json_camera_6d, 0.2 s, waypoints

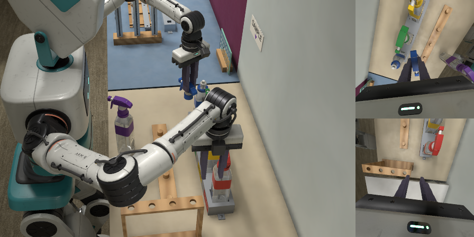R 95 151 1176, -2 73 69, 99 -5 9, 36. L 42 -115 1522, -2 73 68, -79 40 -46, 20. Base. Camera 1241, 2 -73 -68
{"right": {"position": [0.095, 0.151, 1.176], "rotation": [-0.099, -0.685, 0.722, 0.995, -0.053, 0.086], "gripper": 0.036}, "left": {"position": [0.042, -0.115, 1.522], "rotation": [0.613, 0.546, -0.571, -0.790, 0.403, -0.462], "gripper": 0.020}, "base": [0.000, 0.000, 0.000]}

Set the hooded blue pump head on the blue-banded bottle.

{"right": {"position": [0.095, 0.152, 1.176], "rotation": [-0.099, -0.685, 0.722, 0.995, -0.053, 0.087], "gripper": 0.036}, "left": {"position": [0.072, -0.160, 1.532], "rotation": [0.673, 0.518, -0.528, -0.739, 0.452, -0.499], "gripper": 0.011}, "base": [0.000, 0.000, 0.000]}
